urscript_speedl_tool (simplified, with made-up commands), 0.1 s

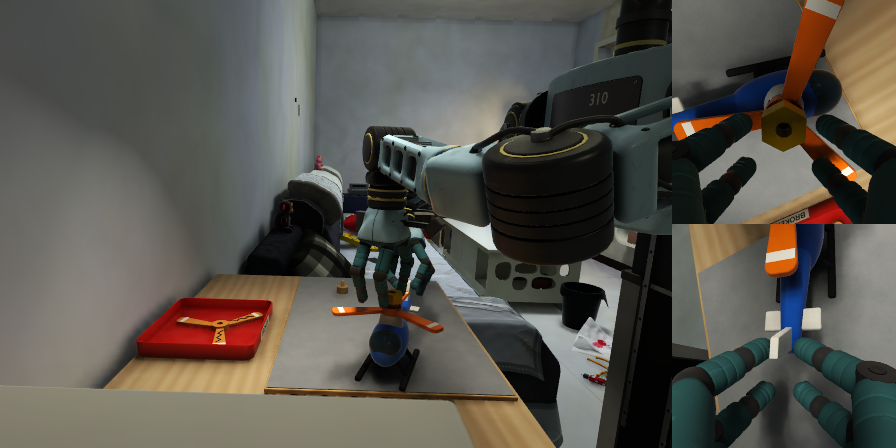R 150 261 770, 6 79 -62, -91 30 29, 13, tips 19 -15 131, 19 15 131, -19 15 131, -19 -15 131. L 80 218 626, 0 100 0, -54 0 -84, 44, tips 18 30 131, 19 -30 131, -19 -29 131, -19 30 131. Base. Camera 1114, 1 18 98, 100 -3 0

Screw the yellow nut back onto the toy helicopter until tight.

right: speedl(in_tool([0.000, 0.000, 0.000, 0.00, 0.00, 0.00]), a=5)
right: rq_move(225)
right: set_thumb([0.000, 0.000, 0.000])
right: set_index([0.000, 0.000, 0.000])
right: set_middle([0.000, 0.000, 0.000])
right: set_ring([0.000, 0.000, 0.000])
left: speedl(in_tool([-0.003, -0.004, 0.006, 0.00, 0.00, 0.00]), a=5)
left: rq_move(155)
left: set_thumb([0.000, 0.000, 0.000])
left: set_index([0.000, 0.000, 0.000])
left: set_middle([0.000, 0.000, 0.000])
left: set_ring([0.000, 0.000, 0.000])
set_base([0.000, 0.000, 0.00])
